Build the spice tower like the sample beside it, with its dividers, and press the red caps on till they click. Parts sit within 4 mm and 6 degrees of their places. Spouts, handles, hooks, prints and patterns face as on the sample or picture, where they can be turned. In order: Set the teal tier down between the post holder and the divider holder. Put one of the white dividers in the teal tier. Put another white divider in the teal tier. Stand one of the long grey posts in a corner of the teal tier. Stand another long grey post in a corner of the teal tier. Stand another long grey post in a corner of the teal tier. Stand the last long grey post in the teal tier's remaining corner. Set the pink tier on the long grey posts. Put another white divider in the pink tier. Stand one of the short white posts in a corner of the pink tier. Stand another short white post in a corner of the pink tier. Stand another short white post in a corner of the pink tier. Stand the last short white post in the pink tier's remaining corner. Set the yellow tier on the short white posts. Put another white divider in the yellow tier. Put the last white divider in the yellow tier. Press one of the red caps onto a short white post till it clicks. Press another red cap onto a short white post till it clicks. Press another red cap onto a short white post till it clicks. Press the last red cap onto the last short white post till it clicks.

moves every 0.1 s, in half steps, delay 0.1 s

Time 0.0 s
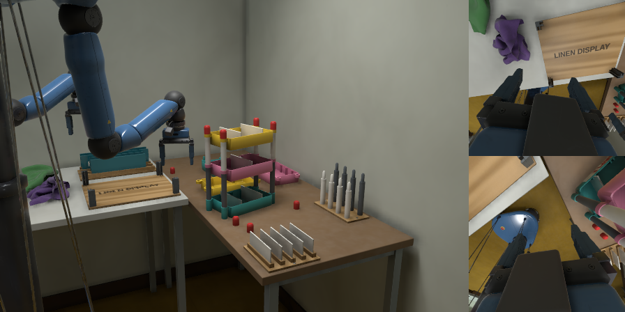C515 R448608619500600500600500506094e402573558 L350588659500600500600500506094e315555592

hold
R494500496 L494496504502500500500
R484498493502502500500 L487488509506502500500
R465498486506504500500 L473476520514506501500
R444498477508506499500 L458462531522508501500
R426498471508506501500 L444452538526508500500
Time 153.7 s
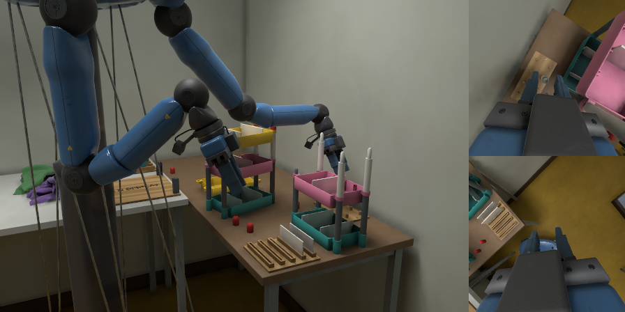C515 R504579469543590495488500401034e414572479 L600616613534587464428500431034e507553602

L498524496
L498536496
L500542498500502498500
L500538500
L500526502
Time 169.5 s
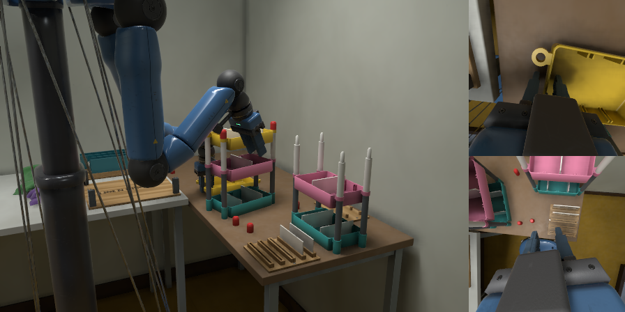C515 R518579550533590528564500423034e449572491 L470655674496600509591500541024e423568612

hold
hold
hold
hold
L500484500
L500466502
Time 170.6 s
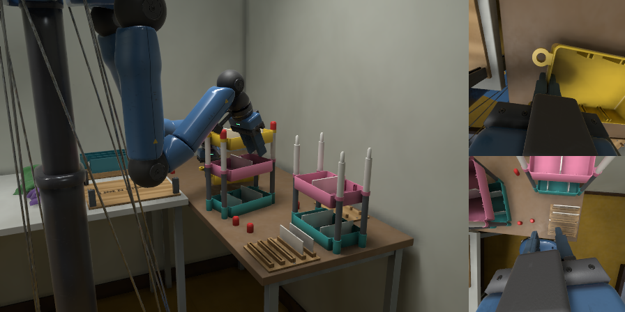C515 R518579550533590528564500423034e449572491 L476636678496599511594500533007e426567613

L542408535504518498500
L542406535504518500500
L542406535506518500500
L542408533506518498500
L542408533504518498500
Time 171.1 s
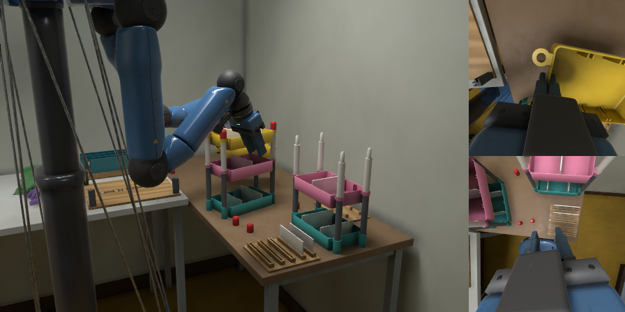C515 R518579550533590528564500423034e449572491 L488610688499599516599499515007e435561622

L542408533504516500500
L544408533504516500500
L546408531504518498500
L548406525506520498500
L553408509506522498500
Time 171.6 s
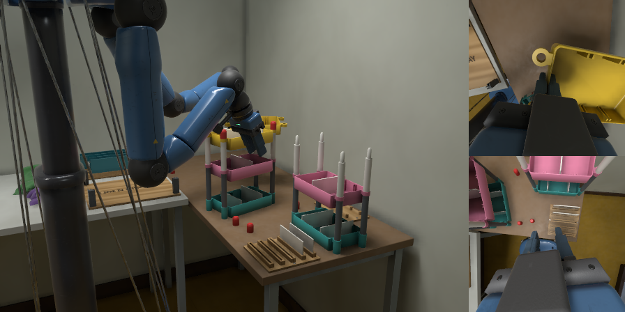C515 R518579550533590528564500423034e449572491 L500585697502598519600498498007e447550632

L560414490506526498500
L564428468508528496500
L569442448508528496500
L568456432506526496500
L563466420506526496500
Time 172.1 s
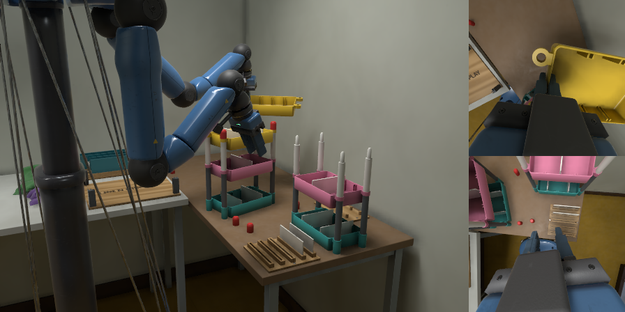C515 R518579550533590528564500423034e449572491 L518565689510597524596497472007e457544630

L561474416506524496500
L561476416506524496500
L561478414504526496500
L561480412504526496500
L559486412502524498500
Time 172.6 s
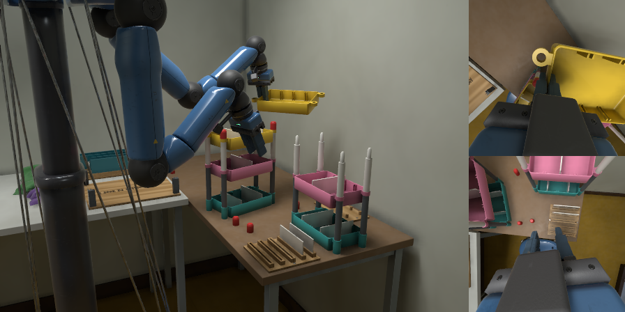C515 R518579550533590528564500423034e449572491 L535558665518595526586497449007e464545618

L556492410500524500500
L554498406496526500500
L552504405494526502500
L548512405492526504500
L544518403490526507500
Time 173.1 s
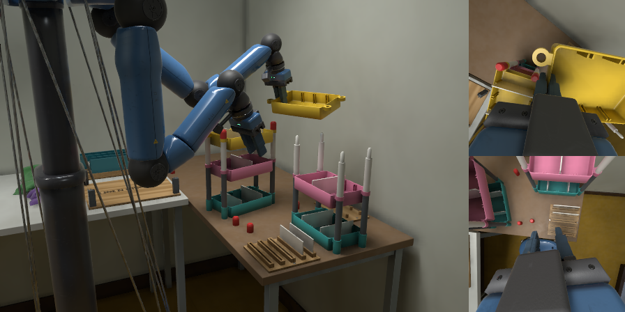C515 R518579550533590528564500423034e449572491 L550558639522596519571498430007e471541608

L542520403491524509500
L542522403491524509500
L544522403488524507500
L542522405488524507500
L538520409490524507500
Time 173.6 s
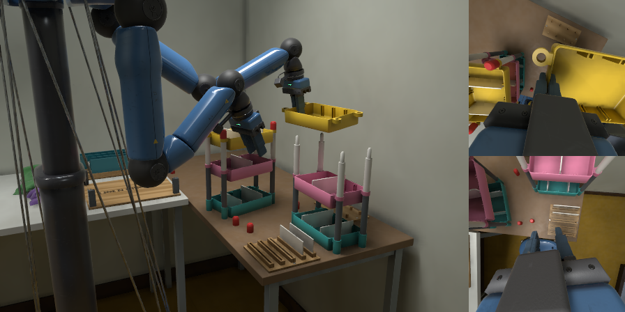C515 R518579550533590528564500423034e449572491 L562565612516598507553497415007e479534598

L533520420490522507500
L523520446492514504500
L510520475496506502500
L504510494
L500502500
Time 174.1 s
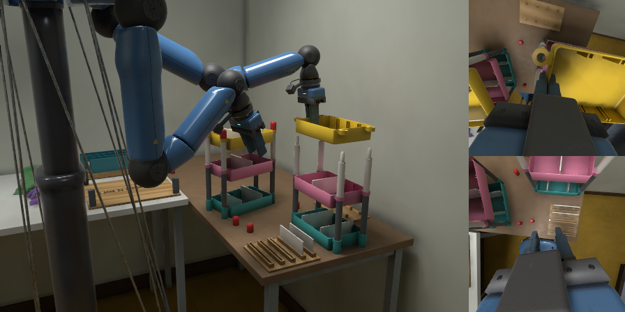C515 R519579549533590528564500423034e449572491 L568571596511599500541496409007e483527593

L498498500498500498500
hold
hold
L500498500
hold
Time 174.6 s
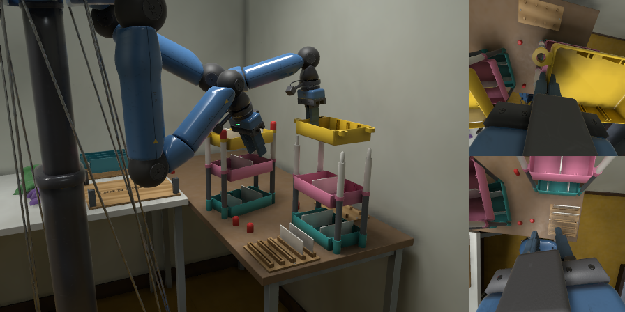C515 R518579550533590528564500423034e449572491 L568571596511599499541495409007e483528593

L500504500
L500512500500500500500
L498526500
L498538498500498500500
L500540498
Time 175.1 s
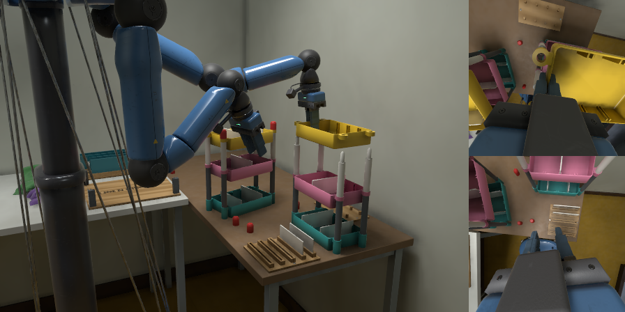C515 R518579550533590528564500423034e449572491 L568576597511599500541496409007e483528593

L500530500
L500522500
L500518500
L498522498
L498528498
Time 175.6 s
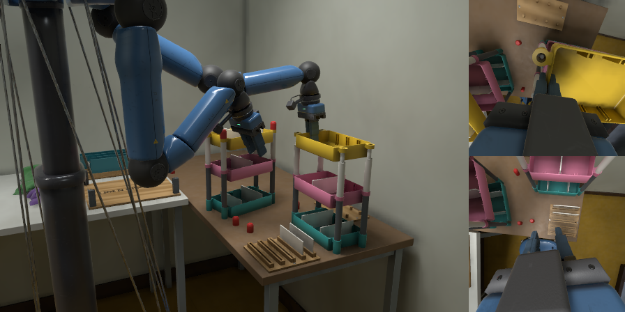C515 R518579550533590528564500423034e449572491 L568584596511599500541496409007e482529593

L500530500
L500524500
L500514500
hold
hold
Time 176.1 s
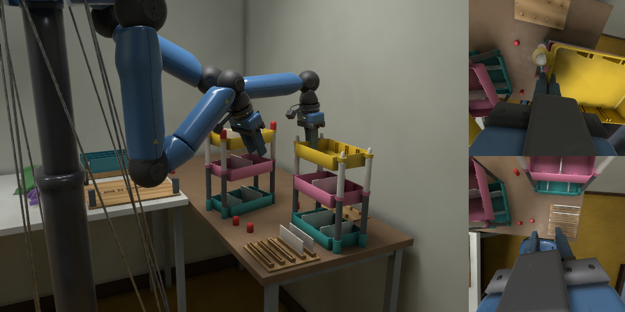C515 R518579550533590528564500423034e449572491 L568590596511599500541496409007e482529593

L500502500500500500523
hold
hold
hold
L500498500
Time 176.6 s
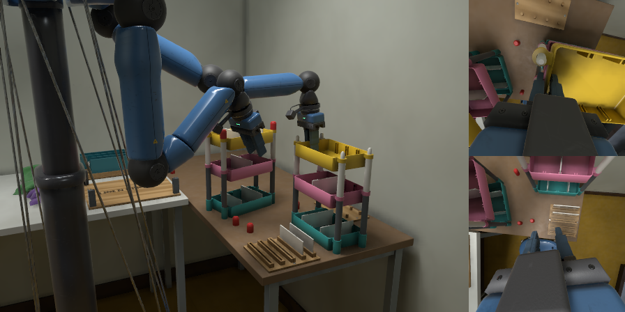C515 R518579550533590528564500423034e449572491 L568591596510599501542496409029e482529593

hold
R500500500
R504506500500496500500 L498488500
R510516499500490500500 L500472500
R518530499500480500500 L500452500
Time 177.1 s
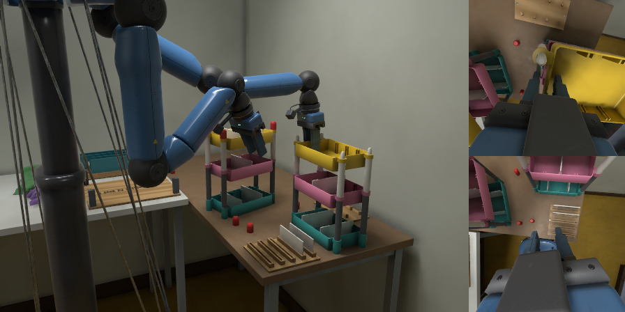C515 R519580550532590529566500425034e449572491 L568588596511599501542496409030e482529593

R524542500500472500500 L500436500
R528548500498468500500 L500430498
R532552500498466500486 L500430498
R532554500500464500500 L500446500
R532552500500464500500 L500466500
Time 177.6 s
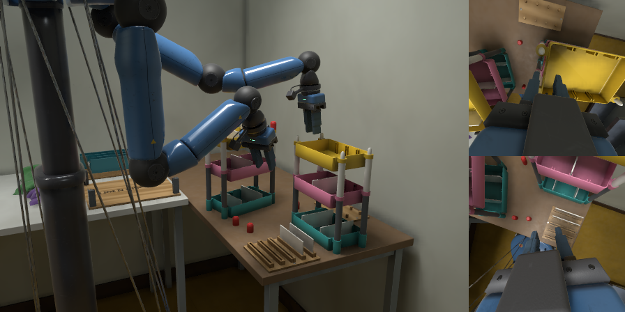C515 R527593550522590536585500447034e451572492 L568571596511599501542496409030e483527593

R532552500498466500500 L500484500
R532554500498466500500 L500494500
R532554500500464500500
R532552498500464498500
R532552498498466498500
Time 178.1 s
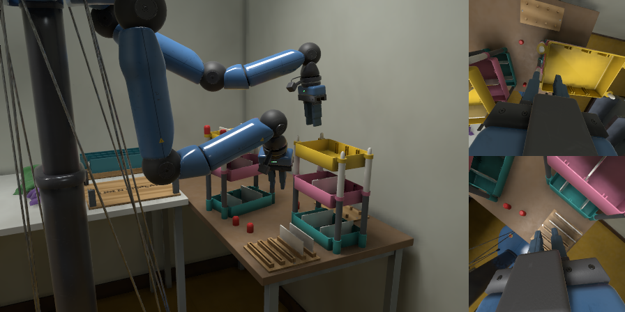C515 R536609550508591542598501479020e460572496 L568568596511599501542496409030e484526593

R532552498498466500500
R530552498500464500500
R532554496500464498500
R532552498498464498500
R532552496498466498500
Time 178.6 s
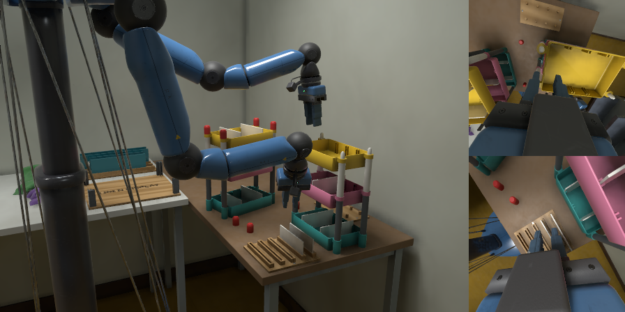C515 R545624549494591541599500514020e474569500 L568568596511599501542496409030e484526593

R530550496498468500500
R526544496498470500500
R520532497500478498500
R512520497500486498500
R504508500
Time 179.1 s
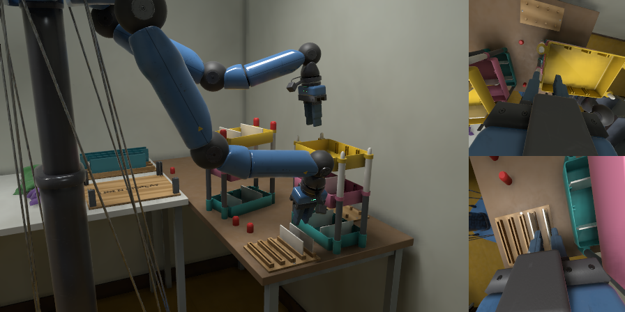C515 R552636548484591538592500539020e487564503 L568568596511599501542496409030e484526593

R500500500
hold
hold
hold
hold
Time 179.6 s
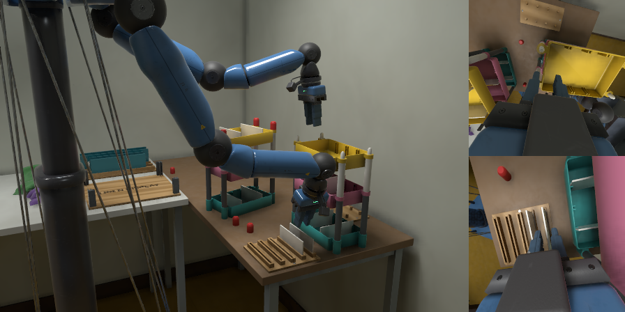C515 R552636548483591537591500541020e488564504 L568568596511599501542496409030e484526593

R500512502
R498526506
R498540504498498500500
R498546502
R500540502500500500500
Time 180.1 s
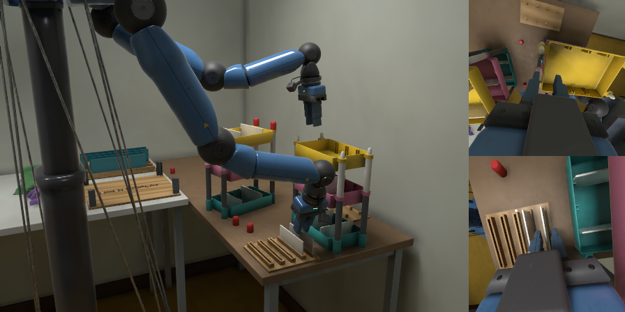C515 R552645549483592536591500541020e491562505 L568568596511599501542496409030e484526593

R500528500
R500512498
hold
hold
R500500500500500500480
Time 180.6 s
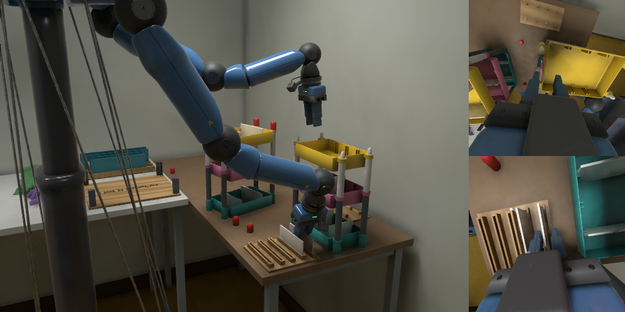C515 R552648549483591537591500541020e493561506 L568568596511599501542496409030e484526593

hold
hold
hold
hold
hold
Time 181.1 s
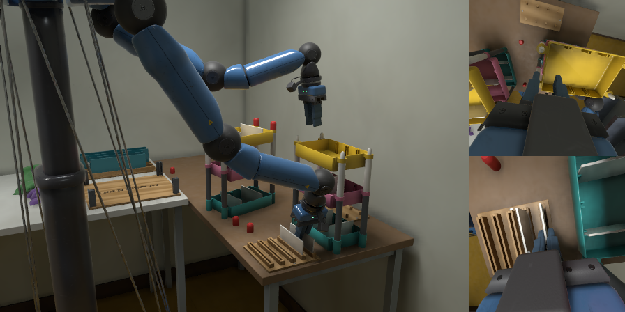C515 R552649549483591537591501541007e493560506 L568568596511599501542496409030e484526593

R500490502
R500478502
R502458500500504500500
R500436498502508500500
R496418492504516500500
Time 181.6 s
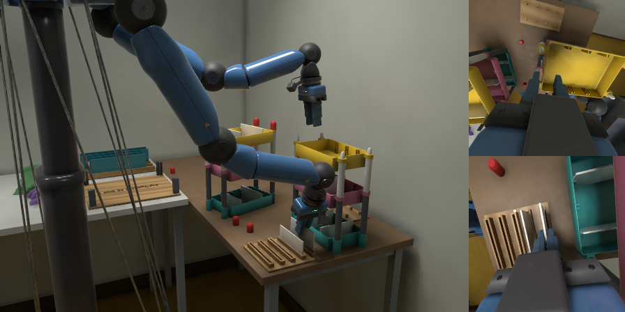C515 R552640549484591537592500539007e488563504 L568568596511599500542496409030e484526593

R491404487506526502500
R491398485508532501500
R491396485508534501500
R491396485508536501500
R493396484508536501500
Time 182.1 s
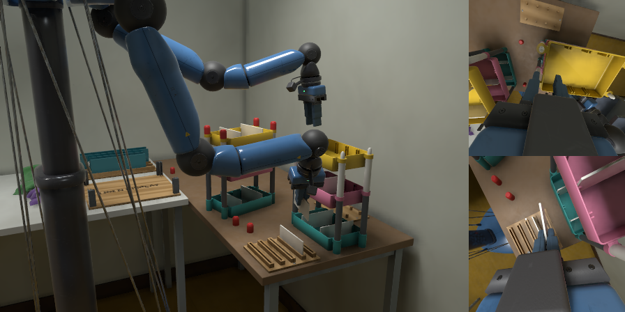C515 R551612545497589546600498509007e475569498 L568568596511599500542496409030e484526593

R493398484508534503500
R495398484508534503500
R501402488506536502500
R510408497504536502500
R520418505502536504500
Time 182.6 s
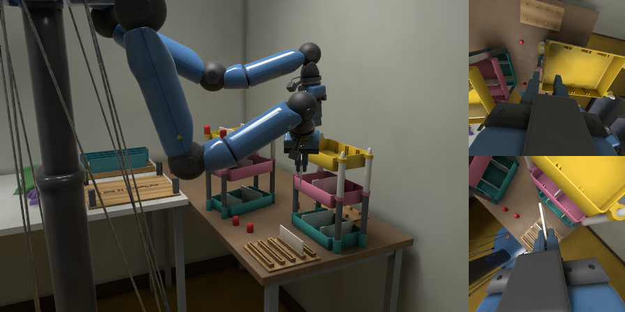C515 R551584542513586550597500475007e473569497 L568568596511599501542496409030e484526593

R529428512498534504500
R539436520496534502500
R546444525494536502500
R548456527494536504500
R550464529494534504500
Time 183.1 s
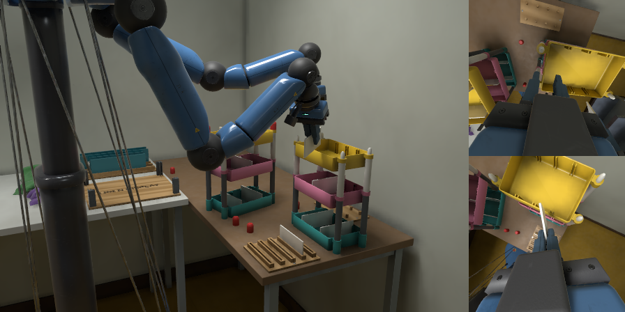C515 R562568547525588540583501444007e486564504 L568568596511599501542496409030e484526593

R550474531494534502500
R550486533494536502500
R552496533496536502500
R552506533498536502500
R550514533498534502500
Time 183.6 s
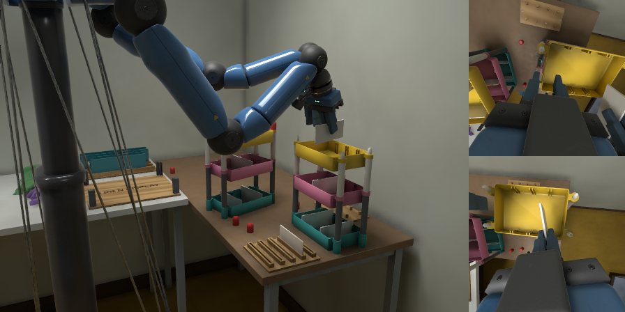C515 R577565556533591525559501419007e497557513 L568568596511599501542496409030e484526593

R548518533498532500500
R538520526500526500500
R521522517500516500500
R510518507500508500500
R504510500
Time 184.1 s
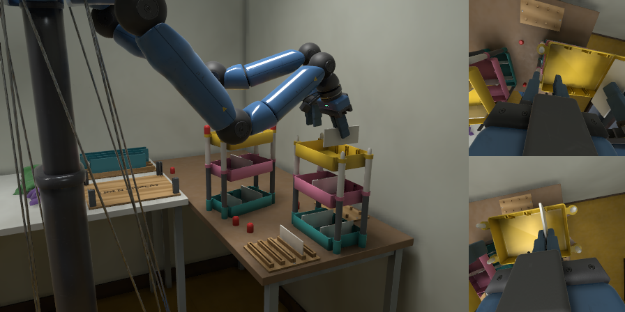C515 R585571562537592517541500409007e500552519 L568568596511599500542496409030e484526593

R500504498
R498504500
hold
hold
hold
hold
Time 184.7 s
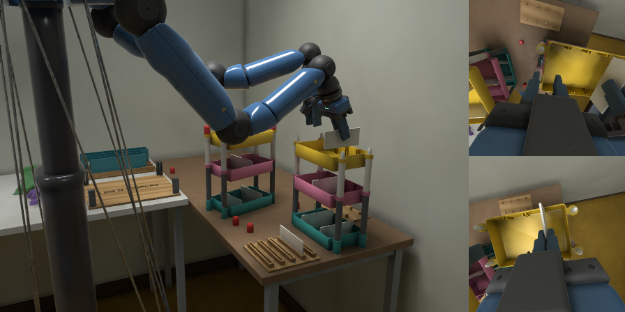C515 R586572562537591517541501409007e500553518 L568568596511599501542496409030e484526593

hold
hold
R500500498
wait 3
R500502502500500496500
R502504504500500494500
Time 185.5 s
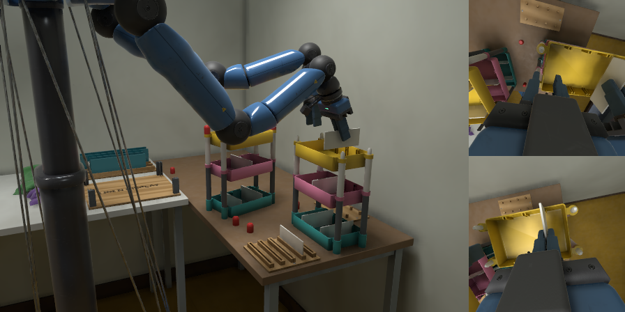C515 R586572562538591517541500409007e500553518 L568568596511599501542496409030e484526593

R500504504502500494500
R498502502502500494500
R498506500502500496500
R498508500502500498500
R496508498
